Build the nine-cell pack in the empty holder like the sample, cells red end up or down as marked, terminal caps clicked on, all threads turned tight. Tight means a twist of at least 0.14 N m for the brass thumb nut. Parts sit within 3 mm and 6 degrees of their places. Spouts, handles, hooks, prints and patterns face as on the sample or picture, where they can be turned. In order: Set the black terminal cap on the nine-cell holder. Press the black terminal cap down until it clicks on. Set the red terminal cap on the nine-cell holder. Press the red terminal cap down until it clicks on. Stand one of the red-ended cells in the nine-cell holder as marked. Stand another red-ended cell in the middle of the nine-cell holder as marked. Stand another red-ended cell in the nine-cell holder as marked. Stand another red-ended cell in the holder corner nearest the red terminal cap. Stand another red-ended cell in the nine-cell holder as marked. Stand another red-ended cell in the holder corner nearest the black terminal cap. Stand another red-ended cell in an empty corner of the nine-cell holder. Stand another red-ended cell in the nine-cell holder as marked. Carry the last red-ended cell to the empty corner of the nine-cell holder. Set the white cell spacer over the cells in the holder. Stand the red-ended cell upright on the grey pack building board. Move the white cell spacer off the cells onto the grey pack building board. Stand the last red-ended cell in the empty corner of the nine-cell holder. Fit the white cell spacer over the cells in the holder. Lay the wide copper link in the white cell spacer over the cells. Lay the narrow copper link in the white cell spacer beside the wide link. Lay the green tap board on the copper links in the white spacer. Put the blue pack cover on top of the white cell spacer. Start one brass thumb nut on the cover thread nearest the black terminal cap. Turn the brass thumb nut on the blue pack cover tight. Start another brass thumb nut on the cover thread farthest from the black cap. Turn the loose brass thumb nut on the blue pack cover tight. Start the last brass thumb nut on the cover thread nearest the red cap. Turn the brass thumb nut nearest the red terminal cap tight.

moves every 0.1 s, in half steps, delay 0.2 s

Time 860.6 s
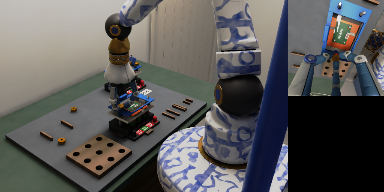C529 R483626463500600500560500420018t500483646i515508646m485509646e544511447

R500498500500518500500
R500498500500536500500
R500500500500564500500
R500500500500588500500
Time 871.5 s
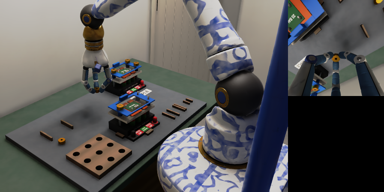C529 R462626492500600500402500519017t500484646i514508646m485508646e526526462

R558482493499398498500
R556482494499398498500
R556482494499398498500e559488502
R558484493499398498500
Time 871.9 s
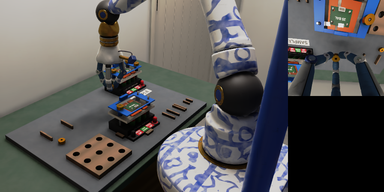C529 R475622491500600501416500445017t500484646i514508646m485508646e539521462

R558486493497396499500
R555486493497400499500
R552488495500406500500
R543492496500422500500
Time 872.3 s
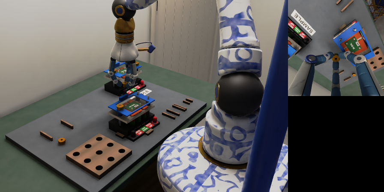C529 R487619489500600500479500402017t500484646i514508646m485508646e552518461

R528498496499448498500
R515502497499470498500e518508510
R507502500500484500500
R504502499500494500500
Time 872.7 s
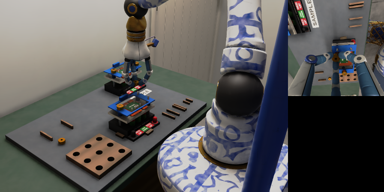C529 R495617488500600500528500404017t500484646i514508646m485508646e562517460

R502500499500498500500
R500500500
hold
hold
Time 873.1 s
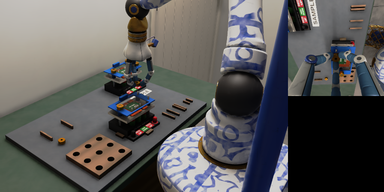C529 R496618488500600500533500406017t500484646i514508646m485508646e563518461

hold
R500502500
R503506501
R503510501
R503510501
R502510499
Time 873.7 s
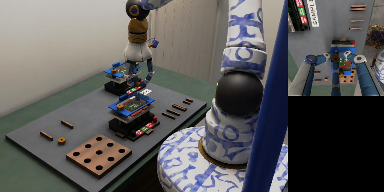C529 R496619488500600500533500406017t500484646i514508646m485508646e563518462

R502510499500498500500
R500510500
R501510502
R501508502
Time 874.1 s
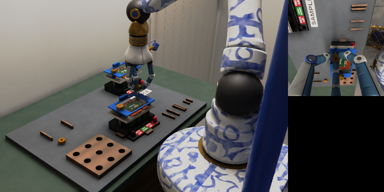C529 R497621488500600500534500406017t500484646i514508646m485508646e563519463

R500506500
R500508500
R500510500
R500510500
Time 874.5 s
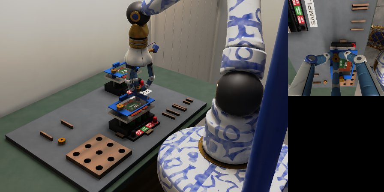C529 R497623488500600500534500406017t500484646i514508646m485508646e563520464

R500510500
R500508500
hold
R500500500
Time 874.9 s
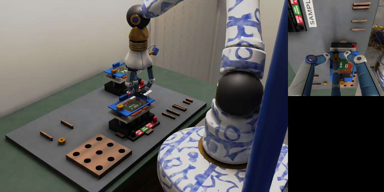C529 R497625488500600500534500406017t500484646i514508646m485508646e562521465

hold
R500500500
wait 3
R500500500500516500500
R500500500500536500500
R499502498500564500500
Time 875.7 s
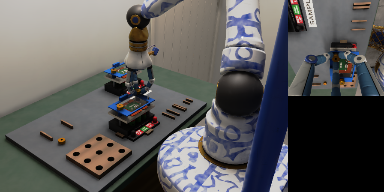C529 R497625488500600500532500405017t500484646i514508646m485508646e562521465

R499502498500590500500t500507496i490494495m508494496
R500500500500600500500
R500500500500602500500
R500500500500604500500
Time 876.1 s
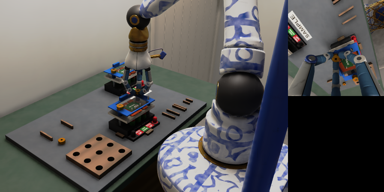C529 R497626488500600500479500402017t500484646i514508646m485508646e558517461

R500500500500602500500
R500502500500602500500
R500500500500602500500e481494486
R501500502499602498500
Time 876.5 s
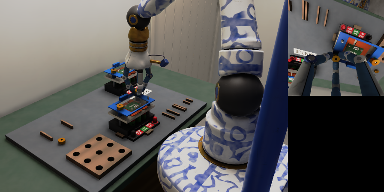C529 R497626488500600500416500445017t500484646i514508646m485508646e552514454

R501502502500604500500
R500500500500604500500
R501500502500602500500
R501502502500602500500
